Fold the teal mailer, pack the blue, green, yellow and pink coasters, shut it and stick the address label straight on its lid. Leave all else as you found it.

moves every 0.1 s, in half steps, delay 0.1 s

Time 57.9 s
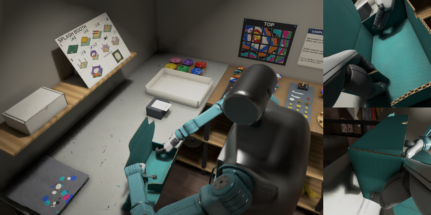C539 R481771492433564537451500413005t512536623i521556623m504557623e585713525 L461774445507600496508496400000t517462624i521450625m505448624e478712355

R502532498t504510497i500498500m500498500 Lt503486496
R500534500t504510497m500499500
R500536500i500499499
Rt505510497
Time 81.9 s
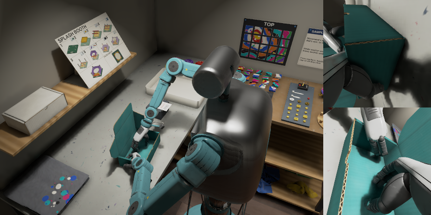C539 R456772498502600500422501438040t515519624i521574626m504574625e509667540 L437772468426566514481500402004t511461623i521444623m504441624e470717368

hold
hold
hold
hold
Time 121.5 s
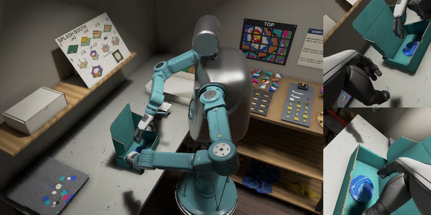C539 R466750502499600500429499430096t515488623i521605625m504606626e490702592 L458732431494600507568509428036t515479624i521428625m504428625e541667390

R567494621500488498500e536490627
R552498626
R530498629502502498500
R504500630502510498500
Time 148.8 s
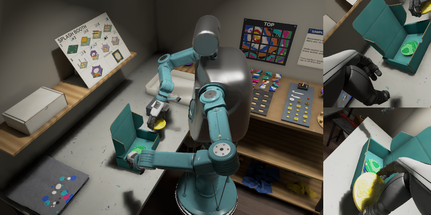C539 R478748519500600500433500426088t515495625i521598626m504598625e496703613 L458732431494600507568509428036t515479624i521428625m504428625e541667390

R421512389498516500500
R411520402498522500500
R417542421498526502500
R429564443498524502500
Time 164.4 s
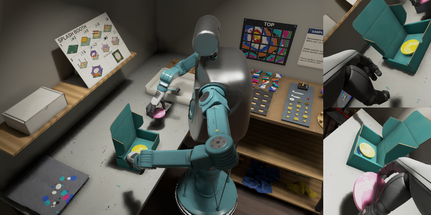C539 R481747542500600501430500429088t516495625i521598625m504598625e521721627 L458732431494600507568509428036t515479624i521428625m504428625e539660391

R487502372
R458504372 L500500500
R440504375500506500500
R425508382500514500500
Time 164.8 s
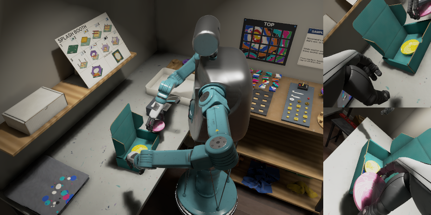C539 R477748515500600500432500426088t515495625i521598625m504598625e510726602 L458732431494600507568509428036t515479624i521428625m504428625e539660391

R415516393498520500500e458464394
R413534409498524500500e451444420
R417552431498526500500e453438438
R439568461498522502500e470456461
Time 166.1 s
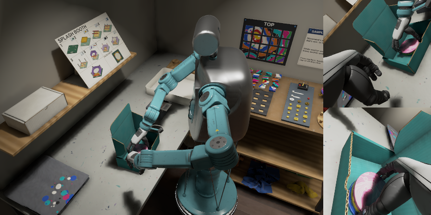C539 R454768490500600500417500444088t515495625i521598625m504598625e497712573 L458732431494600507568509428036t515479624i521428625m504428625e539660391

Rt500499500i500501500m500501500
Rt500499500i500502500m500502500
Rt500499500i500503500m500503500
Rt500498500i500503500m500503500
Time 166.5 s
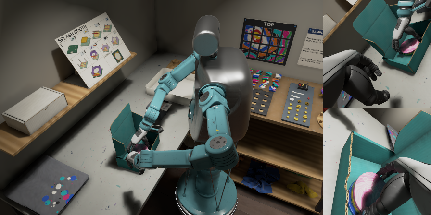C539 R453768490500600500417500444092t515493624i521600625m504599625e497713573 L458732431494600507568509428036t515479624i521428625m504428625e539660391

Rt500495499i500505499m500506500
hold
hold
hold
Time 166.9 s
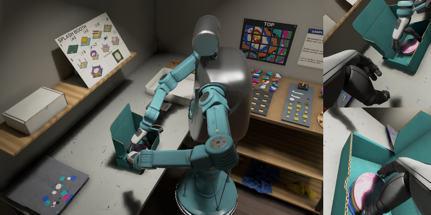C539 R453768490500600500417500444096t515488623i521606624m504606625e497713573 L458732431494600507568509428036t515479624i521428625m504428625e539660391

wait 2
R500482500
R502450500500498500500
R516424511500492500500e467458531
R543418532502482500500e463454560
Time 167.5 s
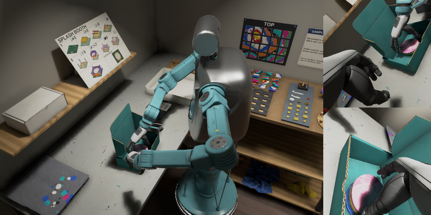C539 R454763490500600500417500444096t515488623i521606624m504606625e496711574 L458732431494600507568509428036t515479624i521428625m504428625e539660391

R569432560502476500500e476470586
R588456584500472500500e497490607
R592476604500476498500e516504621
R585488618502482498500e531512626
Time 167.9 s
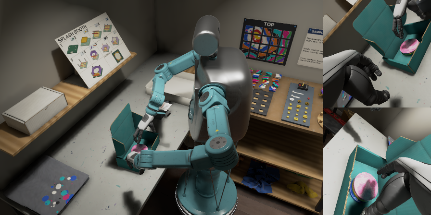C539 R466749501499600500427499432096t515488623i521606624m504606625e491705591 L458732431494600507568509428036t515479624i521428625m504428625e539660391

R574494626502488498500
R567498629
R536500629
R484500624502504498500
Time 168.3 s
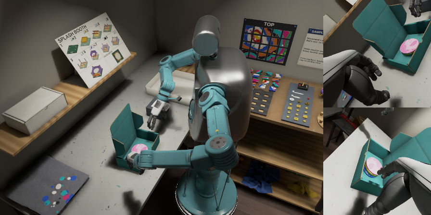C539 R482747526499600499433499425096t515488623i521606624m504606625e500706618 L458732431494600507568509428036t515479624i521428625m504428625e539660391

R445500621502508498500e555446599
R430500618500508498500e554442585
R430498618498506502500e558448576
R432496620495504505500e562452567
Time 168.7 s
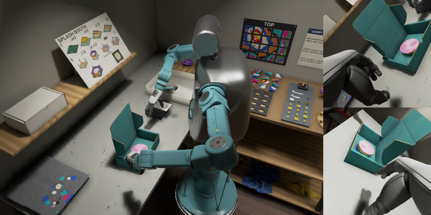C539 R475747552500600500431500428096t515488623i521606624m504606625e512697640 L458732431494600507568509428036t515479624i521428625m504428625e539660391

R434494619489500508500
R434492621486496513500
R436490619485494515500
R437490615485494515500
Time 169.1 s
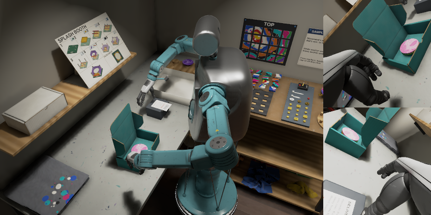C539 R461746576494600493431491428096t515488623i521606624m504606625e526687652 L458732431494600507568509428036t515479624i521428625m504428625e539660391

R446492598488494513500
R460494575492496510500
R476496545493498507500
R491498518497498505500
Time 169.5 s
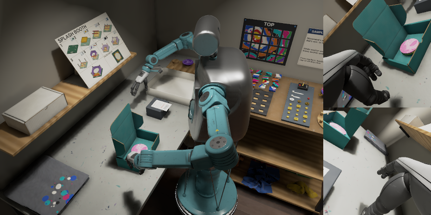C539 R449744597485598483435478428096t515488623i521606624m504606625e532685655 L458732431494600507568509428036t515479624i521428625m504428625e539660391

R498500502
hold
hold
hold
hold
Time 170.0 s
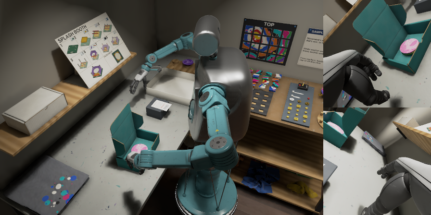C539 R448744599483597482436475427096t515488623i521606624m504606625e533685655 L458732431494600507568509428036t515479624i521428625m504428625e539660391

R500502498
hold
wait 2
B500501500
B498506497
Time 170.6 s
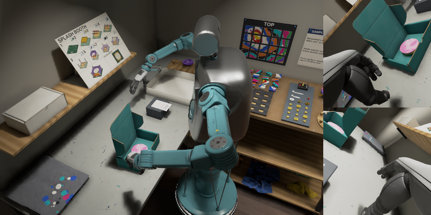C539 R448744599483597482436476427096t515488623i521606624m504606625e533686655 L458732431494600507568509428036t515479624i521428625m504428625e539660391

B495516492
B492527487
B489537483
R501498496 B487546479
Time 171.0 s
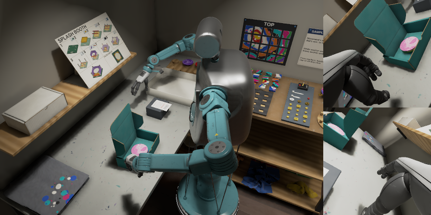C539 R452744592483597482433475430096t515488623i521606624m504606625e539686645 L456732424494600507566509425036t515479624i521428625m504428625e536660381

B485554475
B484559472
B483562470
R500500498 B483562470
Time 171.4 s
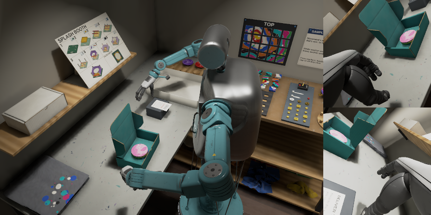C539 R461744578482597484428475435096t515488623i521606624m504606625e549685628 L453732409495600507560509421036t515479624i521428625m504428625e530660364

B483561471
B483559472
B485554474
B487547477
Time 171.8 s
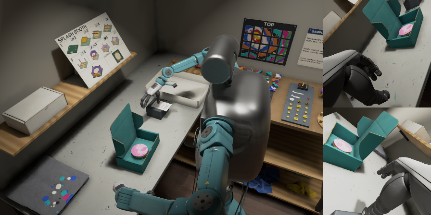C539 R470744559480597486423475441096t515488623i521606624m504606625e563686600 L447732392495600508553509416036t515479624i521428625m504428625e520660340

B489538482
B492528487
B495517491
hold
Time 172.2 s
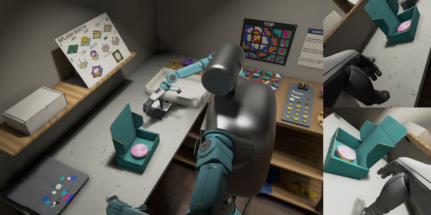C539 R474744547479597487420476445096t515488623i521606624m504606625e570686582 L443732382496600508549509413036t515479624i521428625m504428625e512660324

hold
hold
hold
hold
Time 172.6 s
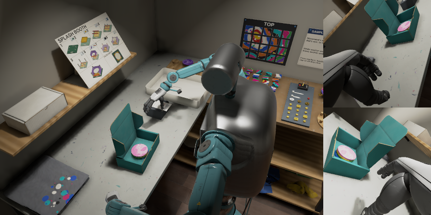C539 R475744548479597487420475446096t515488623i521606624m504606625e570685581 L443732382496600508548509413036t515479624i521428625m504428625e511660323

hold
hold
R490506492498500502500t500502501i500498501m500496500 L496500513500502500500t500498500i500501500m500503500
R478510482t500508501i500492501m500491500 L495502524500504500500t500496500i500503500m500505500
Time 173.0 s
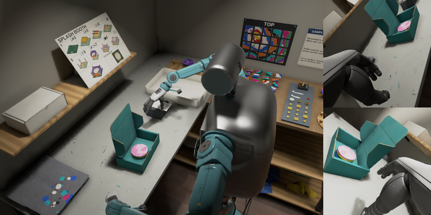C539 R474744547479597487420475446096t515488623i521606624m504606625e570686581 L442732382496600508548509413036t515479624i521428625m504428625e511660323

R466516472497502505500t500512501i500488501m500487500 L491504536500506500500t500496500m500505500
R461520467495502505500t500513501i500490500m500487500 L487504549498506500500t500496500i500503500m500505500
R463522467495500505500i500494498m500487500 L484502560498508498500t500496500i500503500m500505500
R467516468497500505500i500493499m500488500 L483502567498510498500i500503500m500505500
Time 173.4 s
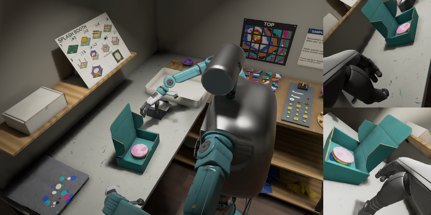C539 R467747541476596484420471447076t515501627i521592626m504591625e565689579 L440733391496600507544508411027t515474624i521431625m504434625e507664324

R484508452t500503498i500489500m500488500 L484504571498512500500t500497500i500503500m500505500
R502502436t500507499i500487500m500489500 L484504571498512500500t500496500i500503500m500505500
R504498440t500510499i500488500m500495500 L482504571498510500500i500503500m500505500
R497496456t500511500i500495500m500496500e483494497 L482504571498510500500t500496500i500503500m500505500
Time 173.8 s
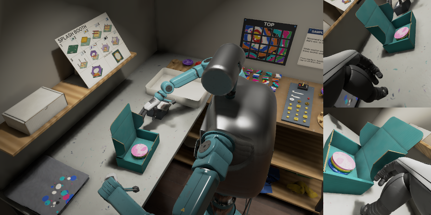C539 R465749530475595483421470447056t516508624i521580625m504577625e559691577 L437734405497600506537507407018t515470624i521435625m504440625e497675329

R493498475t500501500i500499500m500499500e483494497 L482504571500510500500t500496500i500503500m500505500
R493498493t500507500i500495500m500495500 L484504571500512500500t500496500i500503500m500505499
R495498527t501517498i500487498m500492499 L484506571498512498500t500496500i500504500m500505499
R499492555500502500500t502529493i500480495m500490497 L484504571498510500500t500496500m500504500
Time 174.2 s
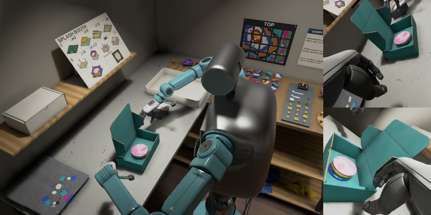C539 R463748526475595483421470447043t516516624i521574625m504573625e556690577 L433735420498600505529506405009t515466624i521438625m504446625e486685338

R515468544498512502500t501522495i500487497m500494498 L484504571498510500500t500496500i500504500
R533436512498524502500t499490502i500510502m500506501 L485504568498510500500t500496500i500504500
R545410491498532502500e563474518 L487502558498508500500t500496500i500504500
R549396488498538502500 L489502547500508500500t500496500i500504500
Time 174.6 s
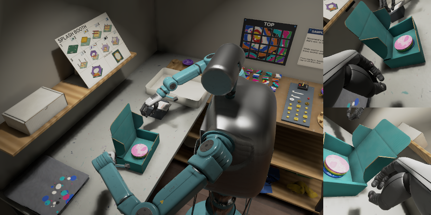C539 R468739533472595486416468456022t516531622i521566624m504570624e563686580 L430736435499600504522504403000t516461624i521443625m504450625e477692351

R547394489498542502500 L491502536500506500500t500496500i500504500
R535394483499544504500 L493502528500504500500i500504500
R501408465499542506500 L495502515i500501500m500501500
R459424449499538506500 Lt501489496i499507497m500504498
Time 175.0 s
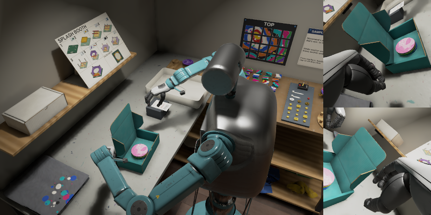C539 R476717530466594495408466483039t515520624i521573625m504574625e573683581 L428736442500600503519503402000t516458625i521447626m504449625e473694358

R426440435500536508500 Lt502481492i499511495m500506497
R408448429500536508500e337522439 Lt501490496i499506497m500503498
R402454426500536510500e339510418 Lt500498499i500501499m501500500
R401458424502536510500e350498402 Lt500499499
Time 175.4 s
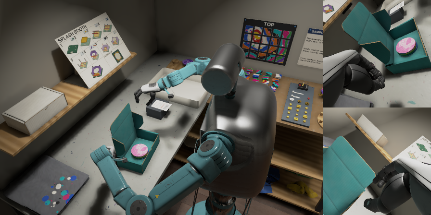C539 R460704517460592503409460508040t515519624i521573625m504574625e547687574 L428736442499600503519503402000t515456624i521447625m504451625e472694359

R404474425502534508500e370494391 Li500501500
R406494427503530505500e394494389 Lt500498499
R421506440503522504500e424496405 Lm499501500
R442510456502516502500
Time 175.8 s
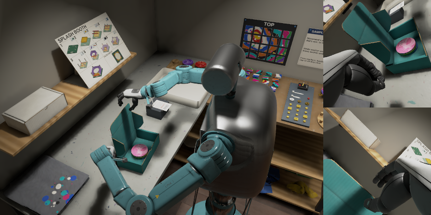C539 R440700502458590514415456528040t515519624i521574625m504574625e519687553 L428736442499600504519504402000t515457624i521446625m505450625e472694359

R469510478 Li500502499
R488506492500502502500 Lt500497499
hold
hold
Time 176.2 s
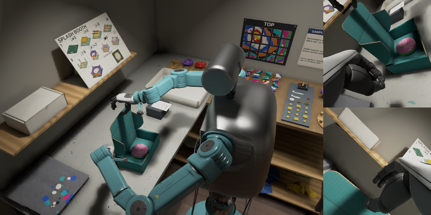C539 R434701498458589517417454533040t515519624i521574625m504574625e513686543 L428736442499600504519504402000t515457624i521446625m504451625e472695359

hold
hold
hold
R499500504
hold
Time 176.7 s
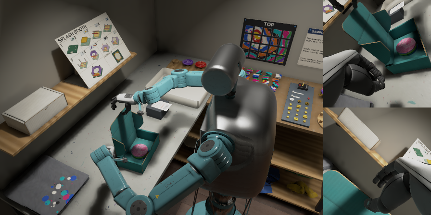C539 R434701498457589517417454533040t515519624i521574625m504574625e513687543 L428736442499600504519504402000t515457624i521446625m504451625e472695359

hold
hold
R502514500t500506500i500496500m500496500
R506526501t500507500i500495500
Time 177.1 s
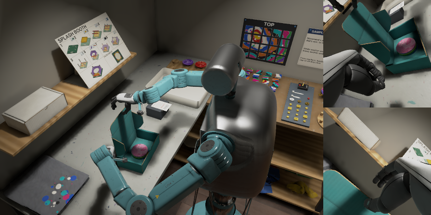C539 R434701499457589517417454533039t515520624i521573625m504574625e513687543 L428736442499600504519504402000t515457624i521446625m504451625e472695359

R506534501i500495500m500496500
R502534500t500505500i500495500m500496500
R500528498t500504500i500495500m500496500
R500518498t500504500i500495500m500496500
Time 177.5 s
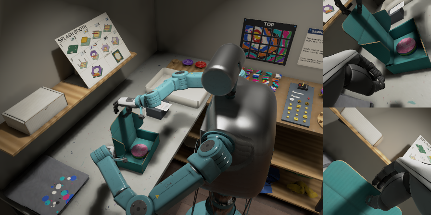C539 R435708499458589517417454533026t515527624i521567625m504568625e514690544 L428736442499600504519504402000t515457624i521446625m504451625e472695359

R502510500t500504500i500495500m500496500
R502504500500500502500t500504500i500495500m500496500
Rt500504500i500495500m500496500
R500500500500500502500t500505500i500495500m500496500
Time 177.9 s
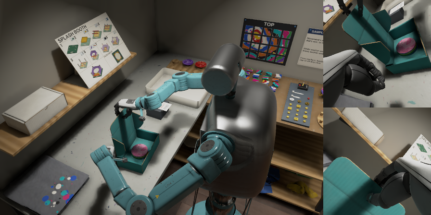C539 R435710498457589517417454532016t516532625i521561626m504563625e515692544 L428736442499600504519504402000t515457624i521446625m504451625e472695359

Rt500505500i500494500m500496500
R500502500502500502500t499505500i500494500m500496500
R500502500504500507500t499505500i500494500m500496501
R502502500505500513500t499500500i500499500m500496501 L500500502
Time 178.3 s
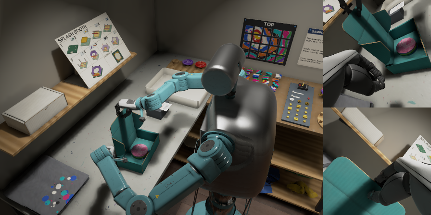C539 R435710498455588518418452532006t515537625i521555626m504558625e515692544 L428736442499600504519504402000t515457624i521446625m504451625e472695359

R508504498508500521500i500499499m500495500e507508507 L496500509500502500500
R511508496511500524500m500494499 L490498520498504500500
R517510495512500528500t501508498i500492498m500499499 L484492530496506501500
R523512491512500530500t501515495i499487496m500498498 L483484536494506499500e474488544
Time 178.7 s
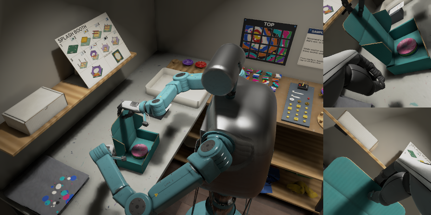C539 R436710498443579523427438529005t515536625i521556626m504554626e516694545 L427736445499600503517503401000t515457624i521446625m504451625e471695361

R529516490512500530500t502521492i498482494m500496497 L480474543491504498500e470478553
R532520487510500529500t502522492i498482493m500495497 L477464547487502498500
R534526487509500525500 L475460548487502498500
R535532489511500522500 L477462547487502498500
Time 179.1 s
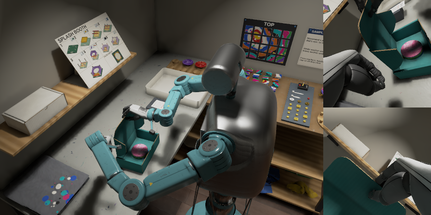C539 R442711495427563528442422524000t515539624i521554626m504554625e519699545 L423730453500600496514496401000t515457624i521446625m504451625e465691373

R532538487510500520500t503519493m500494498 L480466541487502498500
R530544488508500519500e510526490 L482472534490502500500
R527550491507500515500t502516493m501492496 L485480527492502500500
R517550495506500511500t502514494i498483493 L489486518
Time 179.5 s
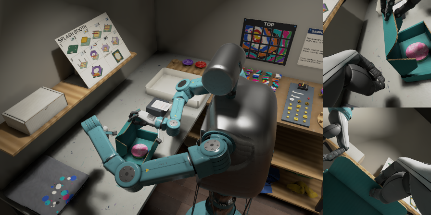C539 R449717493419549531454413519000t515542624i522554626m504555625e521705543 L419723461501599488512488402000t515457624i521446625m504451625e461685386

R507538496503500505500 L494492509
L496498503
Rt502518493i499485493m500494497
hold
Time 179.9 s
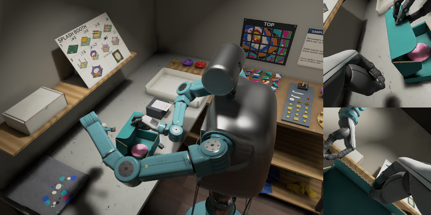C539 R451721492416544532459410517000t514540624i519553626m505554624e523709541 L418721463501599486512486402000t515457624i521446625m504451625e460683391

hold
hold
hold
L496502501
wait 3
R508516498502500500500t502509497i501492497m500497499e509518496 L515504522
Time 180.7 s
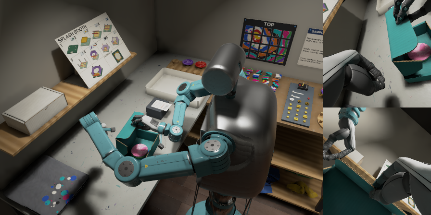C539 R451721492416544532459410516000t514540624i518553625m505554624e523709541 L418722463501599487512486402000t515457624i521446625m504451625e460683391

R519524492503500504500t500501500i500499500m500499500e521534492 L529508545
R519528492503500504500t500499500i500501500m500501500e522536489 L537512564
R511530496502502502500t500498500i499501500m500501500e520530490 L537514572
R511532496t500498500i499500499m500501499e525534491 L543518573
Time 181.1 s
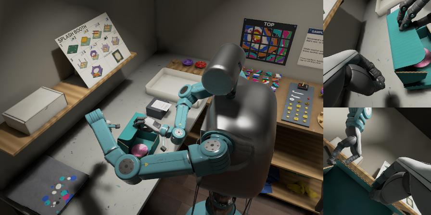C539 R454724490415541532462409515003t513539624i518556626m504556625e525713540 L423723471501599486512486402000t515457624i521446625m504451625e460684395

R519534494t500498500i499500499m500500499e531538492 L551522571
R527540493499500496500t501492499i501509499m500506498e537540491 L558526568500500500500
R531546490499500494500t502486499i501515499m500511499e533534489 L561530559
R533550489496500491500t502486499i504513498m500512499e533534489 L562532545
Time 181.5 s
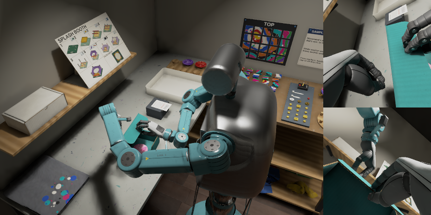C539 R458729489415540533463408514014t513534625i517562626m504563626e531721538 L433727486501599486512486402000t515457624i521446625m504451625e461686404

R533548489496500491500t501493500i504508497m500507499e538538488 L555532530
R521534494t500499501e531528492 L533520514
R506516501499502496500i502499499m500497499
Ri500497501m500494499 L500502500
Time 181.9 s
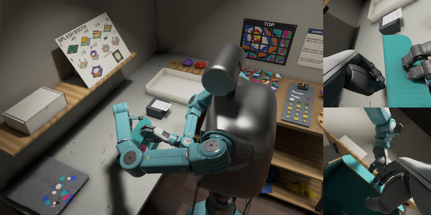C539 R465737486416544532459410516040t515522624i522575623m504579625e538727536 L444733492501599486512486402000t515457624i521446625m504451625e463690407

R496506503t500501500i499495502m500492499
Ri499494502m500491500
Ri499494501m500492500
Rm500494500
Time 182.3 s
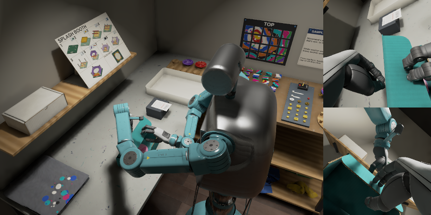C539 R465737486416544532459410516036t515523625i522573625m504575625e538727535 L444733492501599486512486402000t515457624i521446625m504451625e463690406

Ri499496500m500494500
Ri499496500
hold
hold
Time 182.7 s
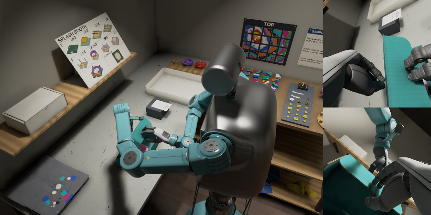C539 R465738486416544532459410516031t515524625i521569626m504571625e538727535 L444733492501599486512486402000t515457624i521446625m504451625e463690406

R509522496499500494500i500499499m500497499 L514512497
R520540490498500490500m500498499 L527522493
R526552489495500487500 L535530489
R522556489495502485500i501499500 L534530487
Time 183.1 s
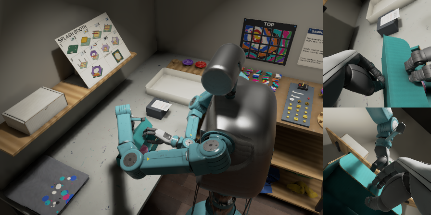C539 R467741485417547532456412517030t515524625i520569625m504569625e540729535 L447735492501599486512486402000t515457624i521447625m504451625e463692405

R517554493495502487500i501500500m500501500 L530532488
R513550495496500489500m500501501e511508492 L527530491
R509542496496500489500 L521528492
R505536497498500488500i501503501 L517524493
